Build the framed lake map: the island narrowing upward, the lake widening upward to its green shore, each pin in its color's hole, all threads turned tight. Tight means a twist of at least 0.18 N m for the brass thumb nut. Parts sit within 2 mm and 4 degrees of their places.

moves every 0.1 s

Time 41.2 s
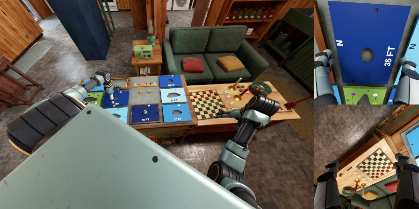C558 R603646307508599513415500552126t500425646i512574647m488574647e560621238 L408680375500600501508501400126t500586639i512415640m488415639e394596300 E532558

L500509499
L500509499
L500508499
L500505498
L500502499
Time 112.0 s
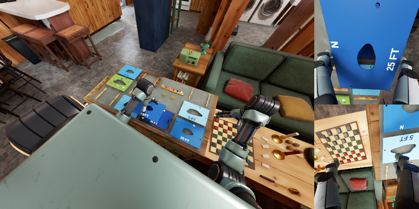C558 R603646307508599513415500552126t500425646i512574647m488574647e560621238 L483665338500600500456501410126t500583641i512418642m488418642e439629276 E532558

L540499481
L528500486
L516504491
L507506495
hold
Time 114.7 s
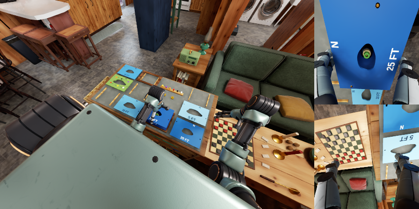C558 R603646307508599513415500552126t500425646i512574647m488574647e560621238 L496670333500600500456500410126t500583641i512418642m488418642e456630266 E532558

L500507499
L500515499
L499521499
L499519499
L499516499
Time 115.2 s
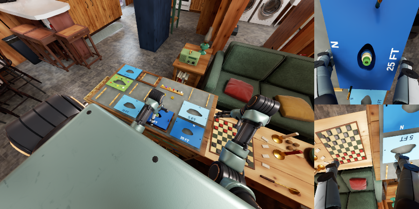C558 R603646307508599513415500552126t500425646i512574647m488574647e560621238 L496679333500600500456500410126t500583641i512418642m488418642e455630265 E532558

L500512499t500494503i500505503m500505503
L500506499t500498501i500502501m500502501
L500502499t500501499i500499499m500499499
Lt500502498i500498498m500498498
Lt500503498i500497498m500497498
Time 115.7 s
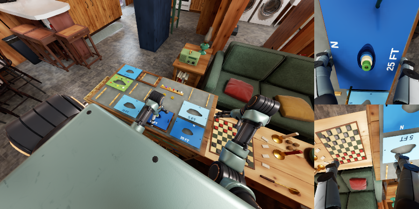C558 R603646307508599513415500552126t500425646i512574647m488574647e560621238 L496681333500600500456500410126t500585640i512416640m488416640e454630265 E532558

Lt500504497i500496497m500496497
Lt500505497
Li500497498m500497498
hold
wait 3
L499488499
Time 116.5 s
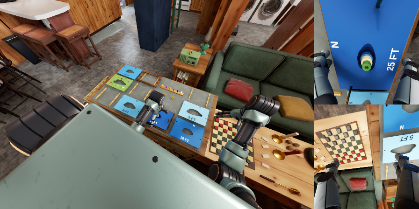C558 R603646307508599513415500552126t500425646i512574647m488574647e560621238 L496681333500600500456500410126t500590637i512412638m488412638e455630265 E532558

L500475500t500496502i500503502m500503502
L506465507t500495503i500502501m500501501
L513463515t500497502i500503502m500502502
L521471527t500498501i500501500m500501500
L526481534t500501500i500501501m500501501
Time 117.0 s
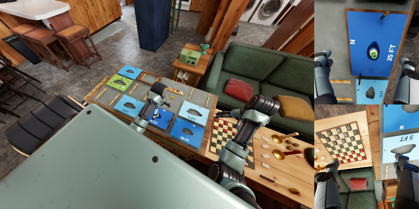C558 R603646307508599513415500552126t500425646i512574647m488574647e560621238 L501667339500600500456500410126t500586639i512415639m488414639e461629273 E532558

L524489532t500501500m500501501
L517492522t500501500
L509495511
L502497503t500499500
hold
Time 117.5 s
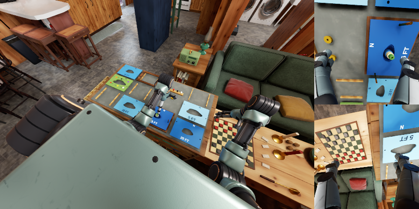C558 R603646307508599513415500552126t500425646i512574647m488574647e560621238 L508663349500600500456500410126t500587639i512415640m488415640e468626283 E532558

hold
hold
B498503495
B495507487
B490513477
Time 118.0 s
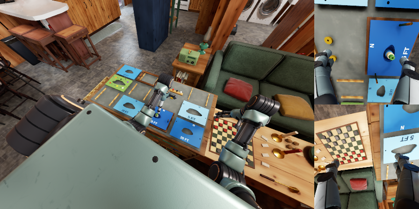C559 R603646307508599513415500552126t500425646i512574647m488574647e559621237 L508663349500600500456500410126t500586639i512415640m488415640e467626283 E532558

B486519467
B483525458
L498499499 B480530449
B477534441
B474539433
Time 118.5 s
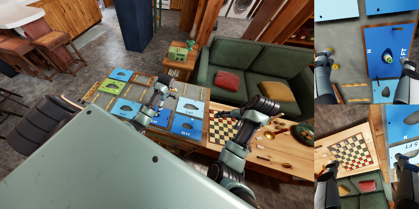C558 R603646307508599513415500552126t500425646i512574647m488574647e559621238 L508663349500600500456500410126t500586639i512415640m488415640e467626283 E532558

B473542428
B472544423
B470547418
B469549417
B467551413
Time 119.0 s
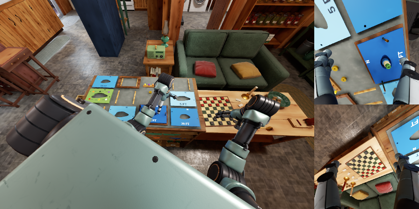C558 R603646307508599513415500552126t500425646i512574647m488574647e559621238 L508663349500600500456500410126t500586639i512415640m488415640e467626284 E532558

B468550414
B468549415
B469550415
B469549417
B471546422
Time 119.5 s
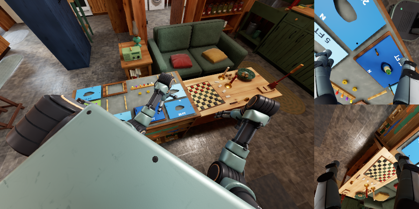C558 R603646307508599513415500552126t500425646i512574647m488574647e560621238 L508663350500600500456500410126t500586639i512415640m488415640e468626284 E532558

B473541429
B475538433
B477534441
B481529450
B484523459
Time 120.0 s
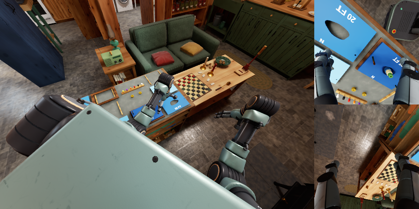C558 R603646307508599513415500552126t500425646i512574647m488574647e560621238 L508663350500600500456500410126t500586639i512415640m488415640e468626284 E532558

B487518467
B491513477
B495508487
hold
hold
